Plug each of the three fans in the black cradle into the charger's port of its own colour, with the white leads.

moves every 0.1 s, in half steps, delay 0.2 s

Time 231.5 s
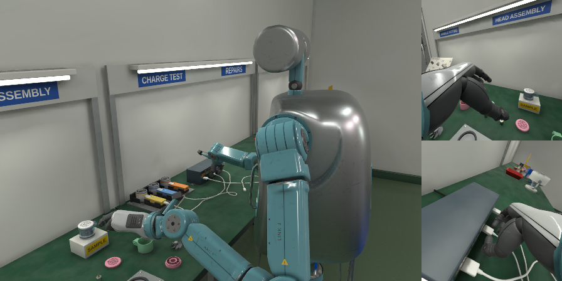C515 R501655647471594518553500585011t517528607i518566608m506544574e555606566 L436609441454562564588539526057t515503625i515404625m507456574e535609374

Rt500497500i500495500
Ri501495500
Rt500503498i501496497
Rt501515493i502488492m500500497
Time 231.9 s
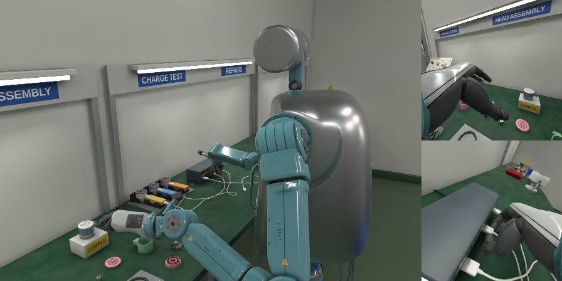C515 R501655647471594518553500585007t517530607i518560608m506544574e555606566 L436609441454562564588539526057t515503625i515404625m507456574e535609374

Rt503523488i504481486
Rt503524486i505479484m500500497
Rt503525485i505477483m500500497
R498500501m500500497
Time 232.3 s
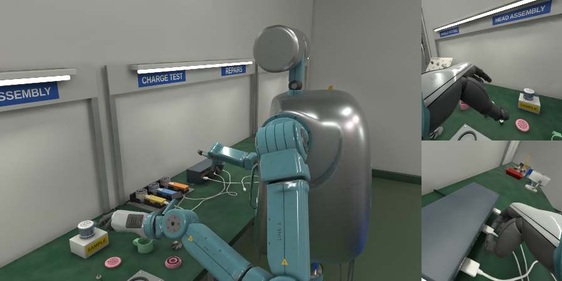C515 R501655647471594518553500585004t518532606i518558607m506544572e555606566 L436609441454562564588539526057t515503625i515404625m507456574e535609374

R495498503498500500500m500500497
R493498503496502499500t503524484i505476482m500500497
R491498504493504503500
R488498505493504504500m500500497
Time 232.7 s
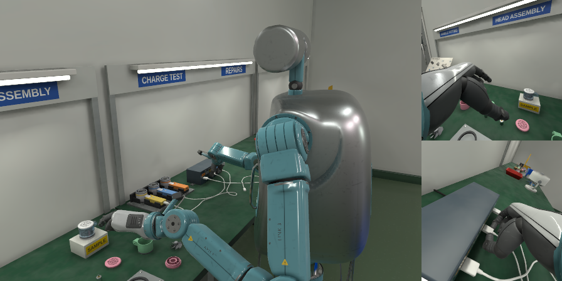C515 R501655647471594517553501585003t517533607i519559608m506544568e554606567 L436609441454562564588539526057t515503625i515404625m507456574e535609374

R488498507495502505500
R488496507497502503500m500500497
R486494505497502503500
hold
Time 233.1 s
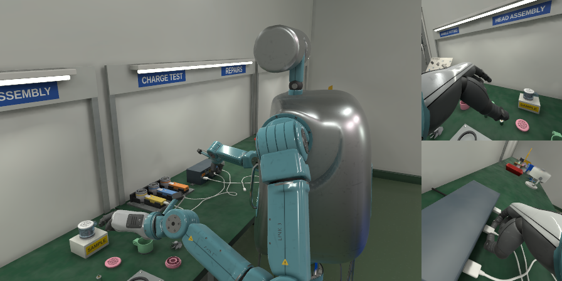C515 R500655648470594514555505583002t515534606i519558607m506544565e552604568 L436609441454562564588539526057t515503625i515404625m507456574e535609374

Ri505477483m500501499
hold
hold
R486494505497502503500
R485494505495504505500
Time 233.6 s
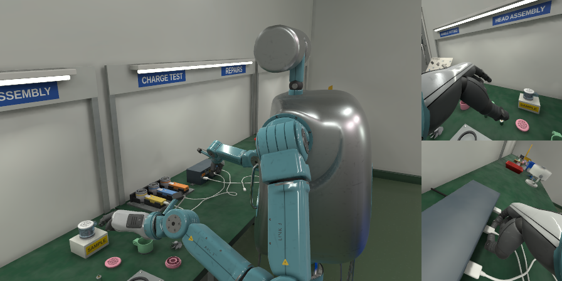C515 R500655647470594513556507582002t515535606i518558608m506545563e552604568 L436609441454562564588539526057t515503625i515404625m507456574e535609374

R485494505494504507500
R484494507495502505500
hold
hold
